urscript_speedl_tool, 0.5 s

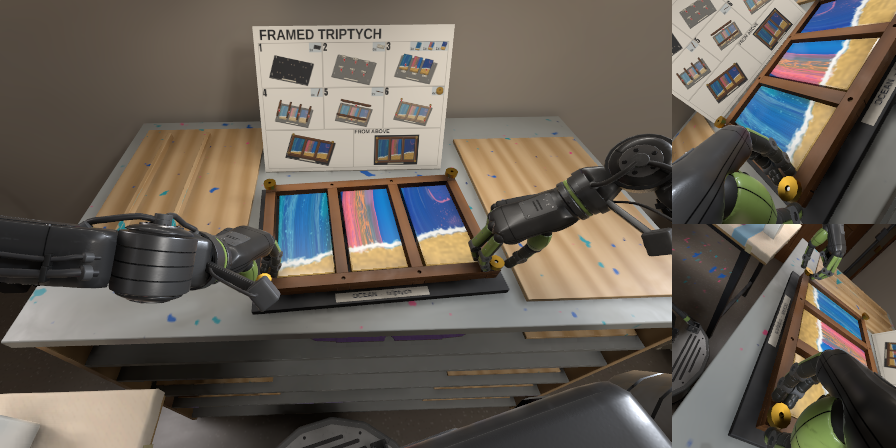R 272 443 290, 1 100 -1, -100 1 4, 26, tips 15 27 124, 24 67 126, 6 68 126, -10 40 59, -22 40 54. L -119 444 254, -1 100 0, -36 -1 -93, 25, tips 14 -28 124, 23 -69 125, 6 -67 125, -10 -42 56, -22 -42 51. Base. Head -16 50. Camera 496, 0 77 64, 100 0 0

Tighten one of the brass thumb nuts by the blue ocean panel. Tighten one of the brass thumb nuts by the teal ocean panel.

speedl(in_tool([-0.003, 0.001, 0.001, 0.02, -0.01, -1.93]), a=5) # right
rq_move(188) # right
set_thumb([0.000, 0.002, 0.000]) # right
set_index([0.000, -0.002, 0.000]) # right
set_middle([0.000, -0.004, -0.002]) # right
set_ring([0.000, 0.001, 0.010]) # right
set_little([0.002, 0.000, 0.012]) # right
speedl(in_tool([0.001, -0.005, -0.001, 0.01, 0.01, -1.89]), a=5) # left
rq_move(185) # left
set_thumb([0.001, 0.000, 0.000]) # left
set_index([0.000, 0.000, 0.000]) # left
set_middle([0.000, -0.002, 0.000]) # left
set_ring([0.000, 0.005, 0.021]) # left
set_little([0.001, 0.005, 0.016]) # left
set_base([0.000, 0.000, 0.000])
set_head([0.00, 0.00])
